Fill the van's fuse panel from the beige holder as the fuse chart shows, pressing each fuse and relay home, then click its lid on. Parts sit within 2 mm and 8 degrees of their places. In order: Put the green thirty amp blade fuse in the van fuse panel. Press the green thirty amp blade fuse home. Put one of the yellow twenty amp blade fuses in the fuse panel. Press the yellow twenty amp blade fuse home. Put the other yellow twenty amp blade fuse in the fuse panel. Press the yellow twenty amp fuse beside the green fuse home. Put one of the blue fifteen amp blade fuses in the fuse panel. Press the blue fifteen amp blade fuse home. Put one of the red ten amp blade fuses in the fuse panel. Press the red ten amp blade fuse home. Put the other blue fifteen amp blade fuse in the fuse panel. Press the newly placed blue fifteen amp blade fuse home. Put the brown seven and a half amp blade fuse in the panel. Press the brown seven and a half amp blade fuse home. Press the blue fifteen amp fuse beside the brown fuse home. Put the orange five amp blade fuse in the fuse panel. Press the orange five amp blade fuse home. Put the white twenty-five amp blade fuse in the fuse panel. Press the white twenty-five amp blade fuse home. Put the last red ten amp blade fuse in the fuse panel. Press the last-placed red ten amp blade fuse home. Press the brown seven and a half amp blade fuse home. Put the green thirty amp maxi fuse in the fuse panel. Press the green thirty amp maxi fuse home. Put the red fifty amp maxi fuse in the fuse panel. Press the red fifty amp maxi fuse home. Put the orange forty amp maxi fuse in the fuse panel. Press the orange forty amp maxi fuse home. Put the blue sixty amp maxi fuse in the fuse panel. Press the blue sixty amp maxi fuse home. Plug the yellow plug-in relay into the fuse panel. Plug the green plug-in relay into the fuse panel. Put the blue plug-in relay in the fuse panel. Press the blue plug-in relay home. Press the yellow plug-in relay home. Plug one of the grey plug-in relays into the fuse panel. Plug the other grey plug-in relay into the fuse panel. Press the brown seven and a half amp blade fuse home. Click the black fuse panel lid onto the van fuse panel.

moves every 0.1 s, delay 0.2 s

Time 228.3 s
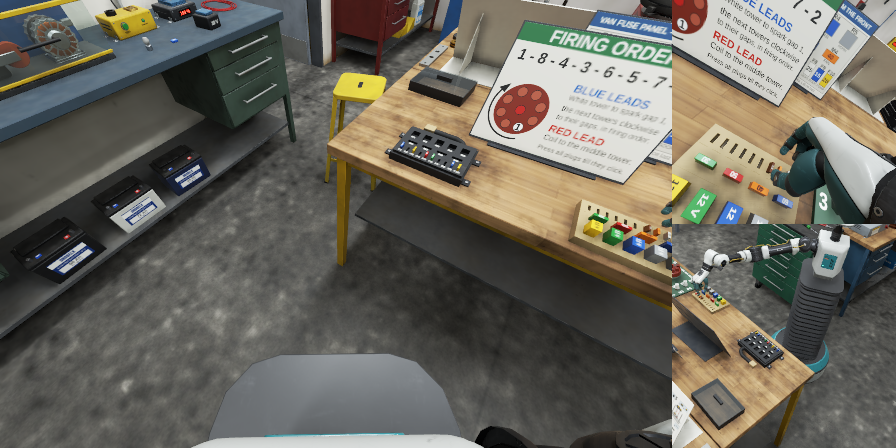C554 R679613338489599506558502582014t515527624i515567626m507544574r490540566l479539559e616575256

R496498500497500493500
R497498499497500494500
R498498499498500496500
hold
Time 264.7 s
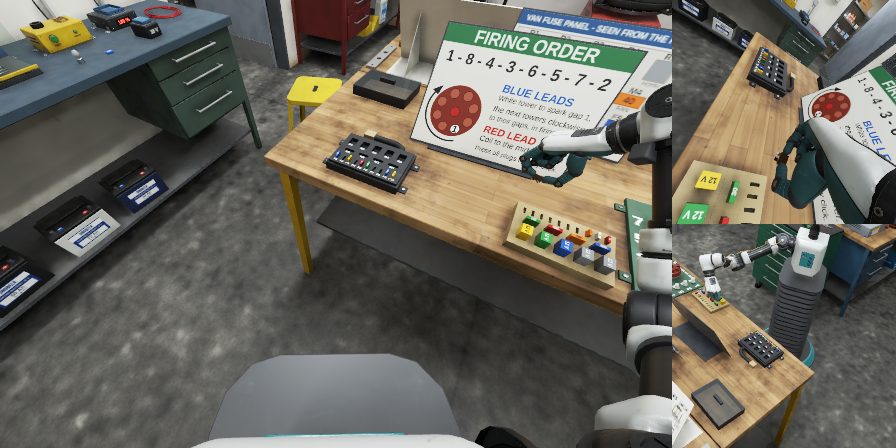C554 R607603356499600500432499573006t518531607i518561608m507544564r490542557l479541552e601586269

B482551510
R503501501 B484543508
B488532506
B493519504
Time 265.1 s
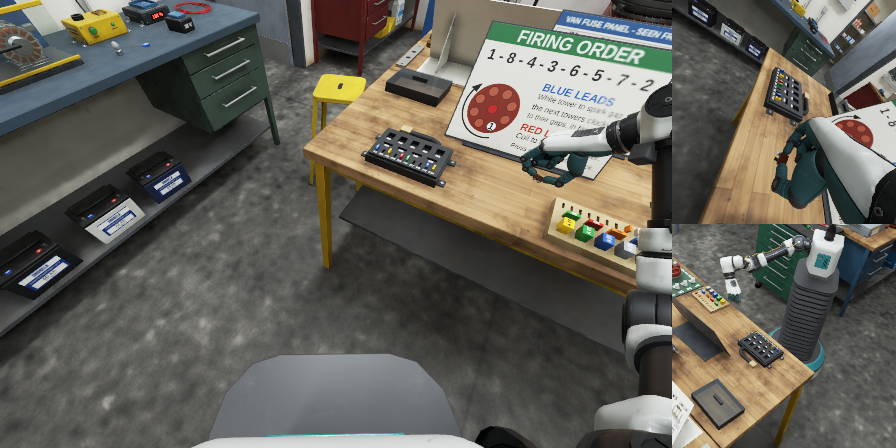C554 R609602356501600501432500573006t518531607i518561608m507544564r490542557l479541552e606586271

hold
hold
hold
hold
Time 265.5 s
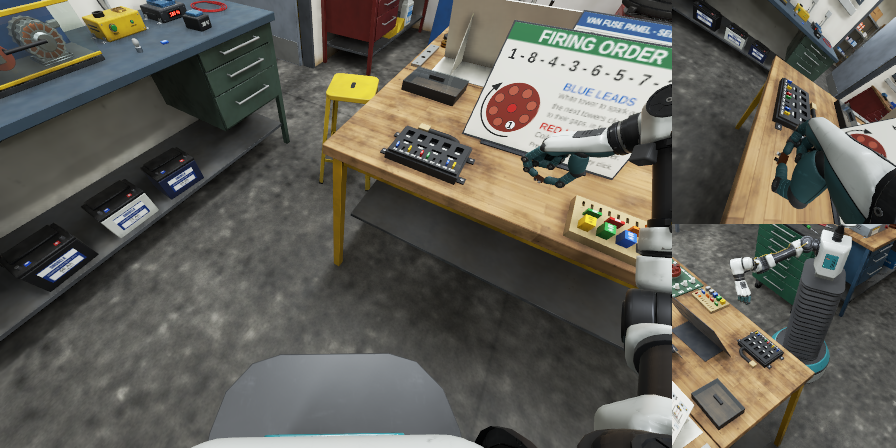C554 R610602356501600501432500573006t518531607i518561608m507544564r490542557l479541552e607586272

hold
hold
hold
hold
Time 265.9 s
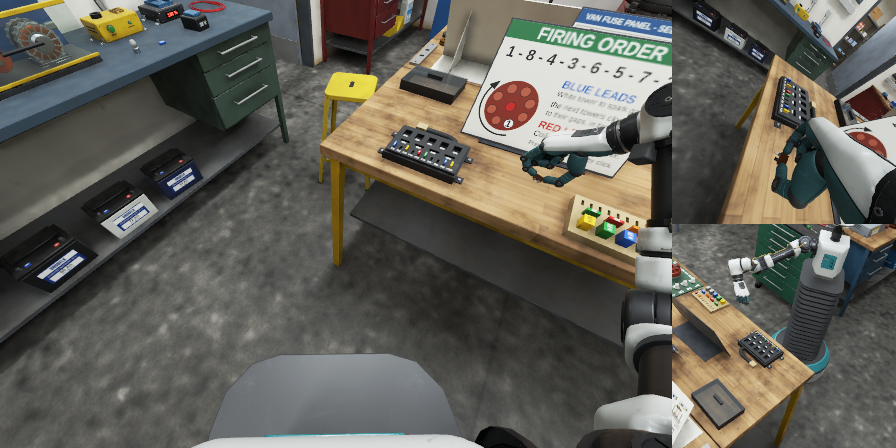C554 R609602356500600500432500573006t518531607i518561608m507544564r490542557l479541552e605586271

hold
hold
R489498504500503500500
R479499509500507500500
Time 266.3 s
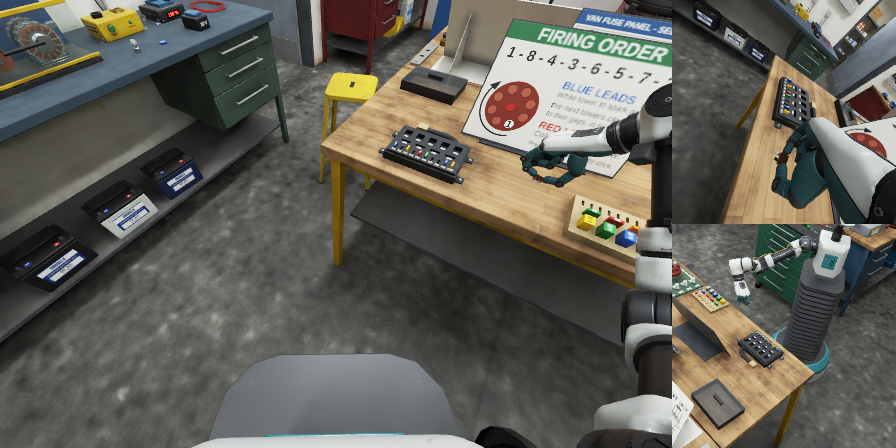C554 R609602356500600500432500573006t518531607i518561608m507544564r490542557l479541552e605586271

R474499512500512500500
R476499512500516500500
R479498510500519500500
R481499508500520500500
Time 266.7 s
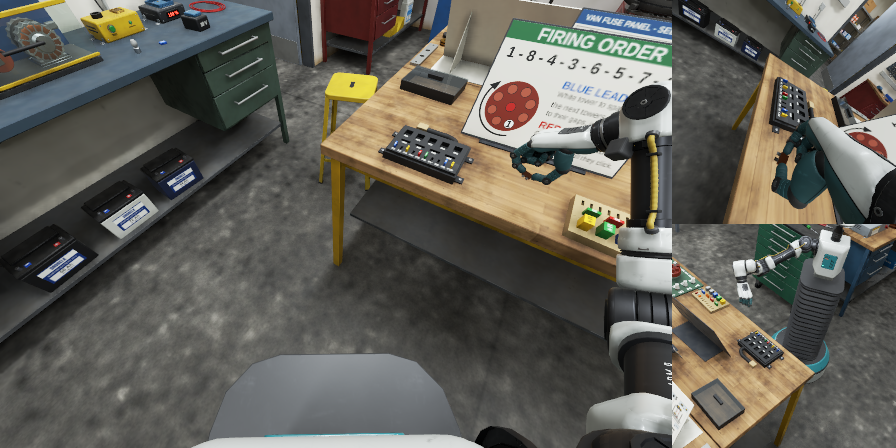C554 R603603359500600500439500579006t518531607i518561608m507544564r490542557l479541552e602590273

R483498508501520500500
R484498508501520499500
R485497508500520499500t499502499r500501500
R486498507500520500500
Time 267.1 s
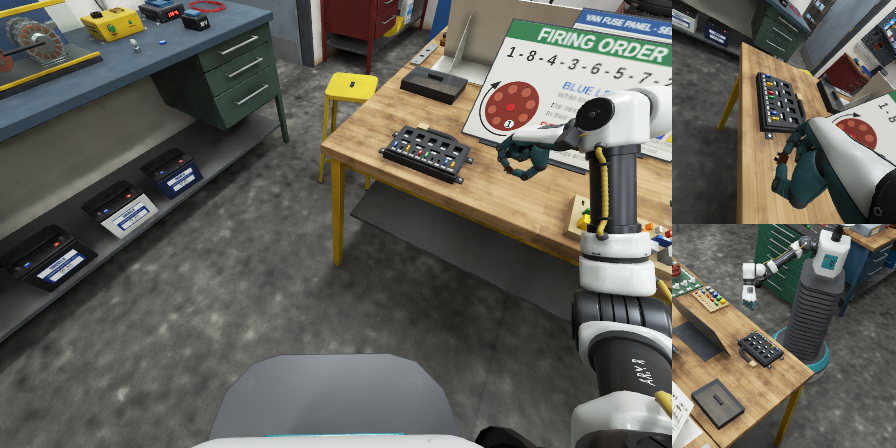C554 R595603364500600501466499594006t518531607i518561608m507544564r490542557l479541552e593598276

R487497506500520500500
R488498506500520500500
R487497506500520500500
R487498506500520500500
